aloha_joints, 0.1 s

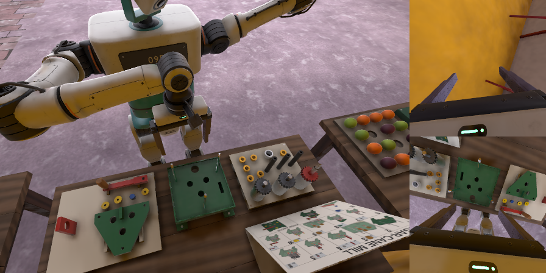R joints 104 12 -84 99 -75 96 -91, 372 13 280, 0 0 -100, 0 -100 0, 128. L joints 158 66 50 24 -6 -76 51, 246 910 715, 82 34 46, -57 55 61, 128. Torso joints 387. Base. Camera 688 -46 760, -54 22 -81, 35 94 2
[2.755, 1.159, 0.880, 0.413, -0.107, -1.328, 0.882, 1.00, 1.814, 0.205, -1.473, 1.735, -1.310, 1.673, -1.586, 1.00, 0.387, 0.000, 0.000, 0.000]

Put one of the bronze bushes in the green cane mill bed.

[2.812, 1.203, 0.787, 0.329, -0.137, -1.353, 0.832, 1.00, 1.815, 0.205, -1.473, 1.735, -1.310, 1.673, -1.586, 1.00, 0.387, 0.000, 0.000, 0.000]
